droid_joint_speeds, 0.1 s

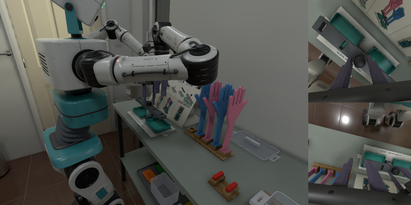R joints 101 62 -75 129 -69 106 -105, 321 -241 261, -1 0 -100, 7 100 0, 38. L joints 117 -6 -122 88 -57 61 119, 402 -61 129, 0 1 -100, 66 -75 -1, 42. Torso joints 389. Base. Camera -140 -736 497, 60 70 -39, 76 -65 2

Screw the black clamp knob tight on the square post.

[0.00, 0.00, 0.00, 0.00, 0.00, 0.00, 0.00, 0.70, 0.26, -0.19, -0.28, 0.02, 0.37, -0.24, 1.91, 0.68, 0.000, 0.000, 0.000, 0.00]
